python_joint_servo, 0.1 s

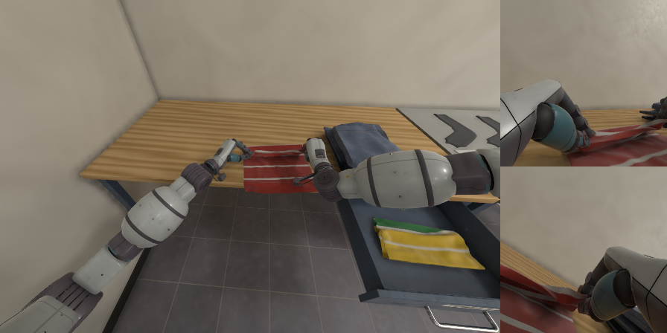R joints -56 134 50 111 -24 -71 127, 836 -194 849, 76 1 -65, 65 1 76, 0, tips 18 53 153, 32 63 155, 7 62 153. L joints 50 34 -30 109 23 -20 49, 793 68 846, 48 -67 -56, -78 -5 -62, 0, tips 18 -52 154, 29 -63 155, 5 -64 155. Torso joints 377. Base. Head 5 45. Camera 235 7 1330, 70 6 -71, 9 -100 0
right.servo_j([-0.977, 2.340, 0.872, 1.946, -0.415, -1.234, 2.217])
right.gripper.move(0.000)
right.move_thumb(0.018, 0.053, 0.153)
right.move_index(0.032, 0.063, 0.155)
right.move_middle(0.007, 0.062, 0.153)
left.servo_j([0.865, 0.594, -0.524, 1.895, 0.408, -0.348, 0.858])
left.gripper.move(0.000)
left.move_thumb(0.018, -0.052, 0.154)
left.move_index(0.029, -0.063, 0.155)
left.move_middle(0.005, -0.064, 0.155)
torso.move(0.377)
base.move(0.000, 0.000, 0.000)
head.move(0.087, 0.785)

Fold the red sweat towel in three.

right.servo_j([-0.975, 2.340, 0.873, 1.945, -0.413, -1.232, 2.216])
right.move_thumb(0.025, 0.083, 0.140)
right.move_index(0.028, 0.041, 0.145)
right.move_middle(0.007, 0.055, 0.150)
left.servo_j([0.891, 0.624, -0.556, 1.883, 0.443, -0.314, 0.852])
left.move_thumb(0.025, -0.084, 0.140)
left.move_index(0.029, -0.043, 0.146)
left.move_middle(0.006, -0.054, 0.150)
